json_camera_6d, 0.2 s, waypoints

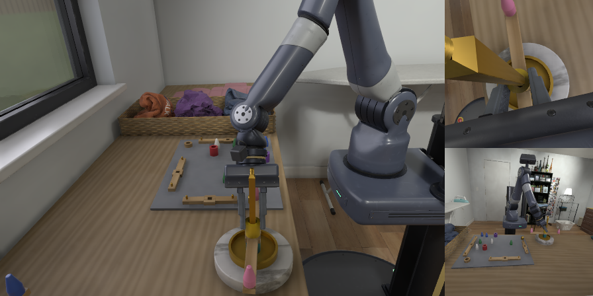R 63 155 626, 1 99 -15, -100 2 7, 29. Camera 524, -5 -90 -44
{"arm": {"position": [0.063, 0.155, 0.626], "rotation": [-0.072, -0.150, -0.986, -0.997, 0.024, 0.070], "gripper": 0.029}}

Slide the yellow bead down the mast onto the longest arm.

{"arm": {"position": [0.063, 0.156, 0.626], "rotation": [-0.077, -0.154, -0.985, -0.997, 0.021, 0.075], "gripper": 0.046}}
